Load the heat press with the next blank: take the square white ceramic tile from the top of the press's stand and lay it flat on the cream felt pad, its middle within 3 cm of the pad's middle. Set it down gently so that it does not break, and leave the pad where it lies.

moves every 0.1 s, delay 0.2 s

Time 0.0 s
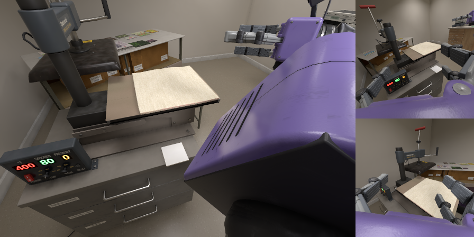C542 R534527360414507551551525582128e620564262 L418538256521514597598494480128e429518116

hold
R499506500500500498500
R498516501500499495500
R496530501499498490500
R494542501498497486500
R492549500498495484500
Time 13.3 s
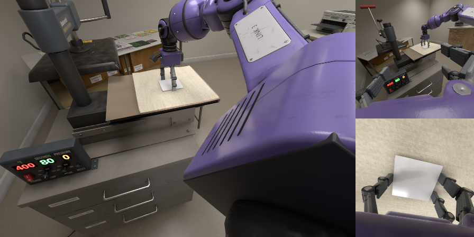C542 R490595426500600500470500596108e537512359 L418538256521514597598494480128e429518116

R501503500499500500520
hold
hold
hold
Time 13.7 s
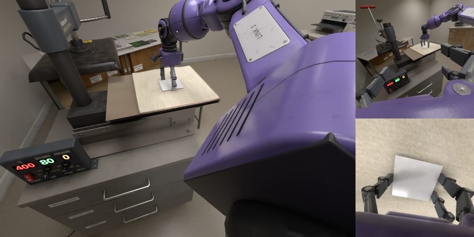C542 R490595426500600500470500596108e537512359 L418538256521514597598494480128e429518116

hold
hold
R500499500501500500500
R500493499503500501500
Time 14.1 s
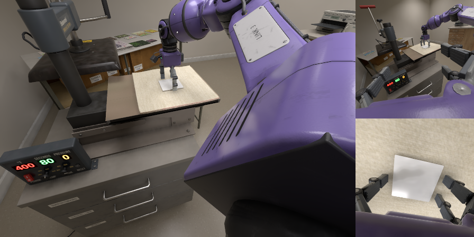C542 R491596426500600500470500596128e537513359 L418538256521514597598494480128e429518116

R500487497505500502500
R496483491508500504500
R489482486510500506500
R484482482511500509500e542519495
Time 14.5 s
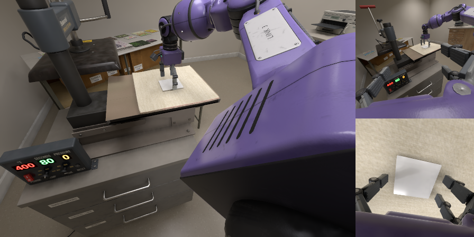C542 R491592425498600505471494595128e543513359 L418538256521514597598494480128e429518116

R481483480512500510500e537520494
R481483478512500510500
R480483477512499510500
R483486480511499509500
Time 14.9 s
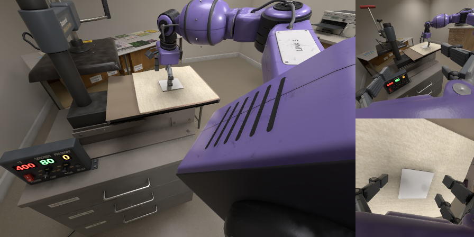C542 R483585417485596523473473592128e561522357 L418538256521514597598494480128e429518116

R484488483509500508500
R488491488506500506500
R493494492503499504500
R497498496
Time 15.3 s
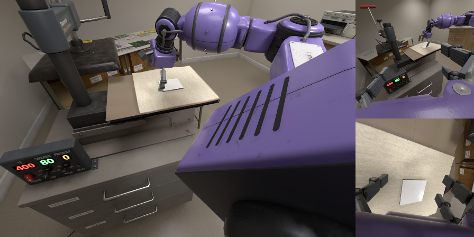C542 R476578409473588538477455587128e570528354 L418538256521514597598494480128e429518116

R499500498500500500500
hold
R500500500500500500500
hold
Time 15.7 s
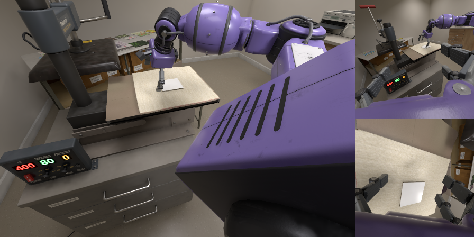C542 R475577407471587540478453586128e572529354 L418538256521514597598494480128e429518116

hold
hold
hold
hold
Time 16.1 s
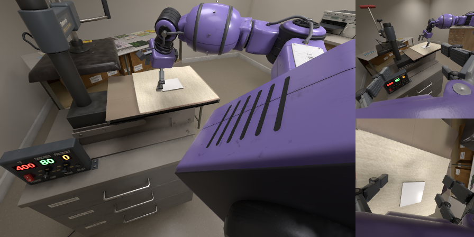C542 R475577407471587540478453586128e572529354 L418538256521514597598494480128e429518116

hold
hold
hold
hold
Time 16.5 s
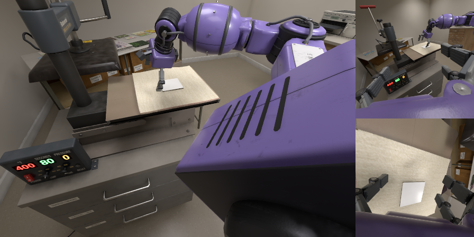C542 R475577407471587540478453586128e572529354 L418538256521514597598494480128e429518116

hold
hold
hold
hold
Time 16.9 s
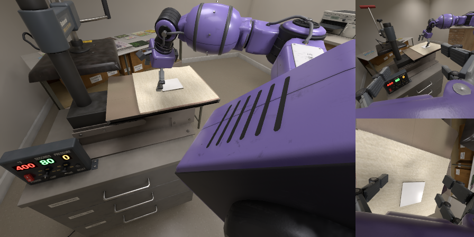C542 R475577407471587540478453586128e572529354 L418538256521514597598494480128e429518116

done
